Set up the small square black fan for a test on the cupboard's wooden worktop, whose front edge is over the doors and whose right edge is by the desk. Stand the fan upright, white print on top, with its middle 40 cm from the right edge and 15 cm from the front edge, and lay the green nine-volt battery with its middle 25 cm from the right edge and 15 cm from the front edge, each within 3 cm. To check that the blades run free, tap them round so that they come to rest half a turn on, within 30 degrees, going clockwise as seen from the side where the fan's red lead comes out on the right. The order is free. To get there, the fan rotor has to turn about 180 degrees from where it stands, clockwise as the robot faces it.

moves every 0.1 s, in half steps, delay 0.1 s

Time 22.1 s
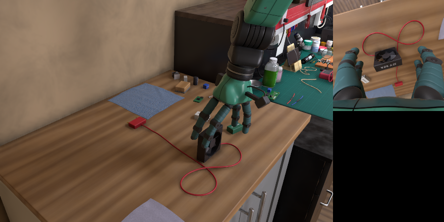C530 R533601403480598497419481444126t518426647i518574646m482574647r482426647e555483356

R490498492493532522500t500512500i500487501m500488500r500512500
R488500493491532525500t500511499i500488500m500489499r500511499
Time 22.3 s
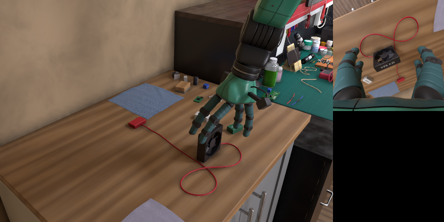C530 R532601402472596497415474454124t518430647i518570647m482570647r482430647e557483356

R484504494491530525500t500509499i500490499m500490499r500510499
R484506494493530524500t500506500i500497500m500496500r500504500
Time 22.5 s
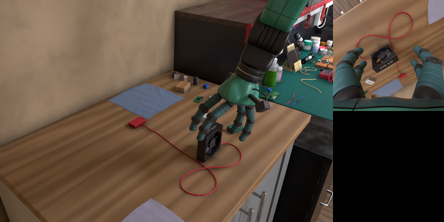C530 R530601401463593498413465465107t518438647i518561647m482561647r482439647e559483356

R480506494493532524500t500499501i500499500
R480508494493532522500t500500501i500491501m500491501r500509501
